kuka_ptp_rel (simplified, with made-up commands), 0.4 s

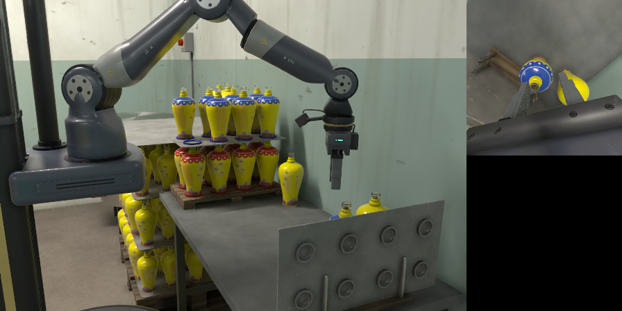R joints 31 62 56 0 62 0, 567 -304 228, 0 0 -100, 52 86 0, 48. Torso joints 472. Base. Camera 25 -1059 504, 35 91 -23, 93 -36 -1

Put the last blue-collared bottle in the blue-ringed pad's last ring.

PTP_REL {A1 2.41, A2 4.85, A3 -7.25, A4 -0.32, A5 2.52, A6 0.07}
